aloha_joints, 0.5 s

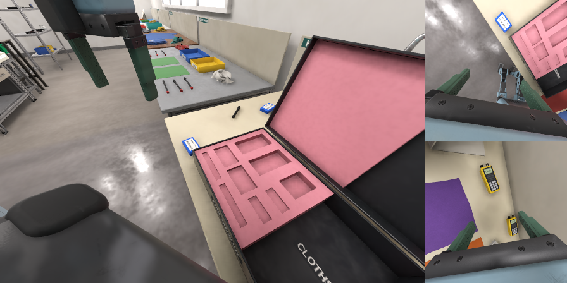R joints 57 120 -24 106 101 -62 -43, 434 -606 217, 44 -23 -87, 66 -58 48, 94. L joints 23 134 42 113 140 -93 45, 366 276 321, 0 0 -100, 0 -100 0, 110. Torso joints 339. Base. Head 25 44. Camera 210 34 423, 65 30 -70, 42 -91 0
[0.396, 2.335, 0.725, 1.978, 2.448, -1.626, 0.787, 1.00, 0.992, 2.090, -0.416, 1.851, 1.754, -1.076, -0.747, 0.86, 0.339, 0.000, 0.000, 0.000, 0.434, 0.777]

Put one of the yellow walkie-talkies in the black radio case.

[0.396, 2.334, 0.724, 1.977, 2.447, -1.627, 0.786, 1.00, 0.361, 2.025, 0.075, 1.542, 1.861, -1.259, -0.862, 0.82, 0.339, 0.000, 0.000, 0.000, 0.434, 0.777]
